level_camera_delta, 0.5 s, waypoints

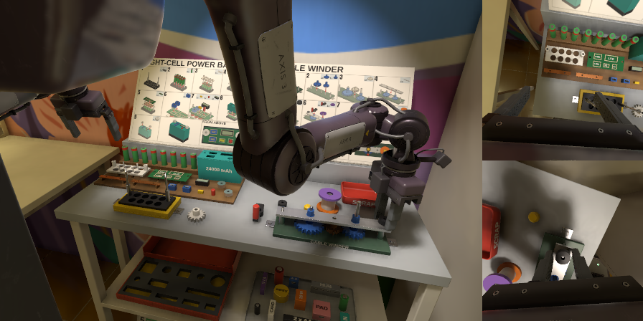R 321 394 532, 0 100 0, 15 0 -99, 32. L -380 273 729, 7 94 34, 98 0 -19, 110. Base. Camera 457, 0 43 90, 100 -1 0

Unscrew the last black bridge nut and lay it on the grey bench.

R500501500500500500470 L500500501 B500500500
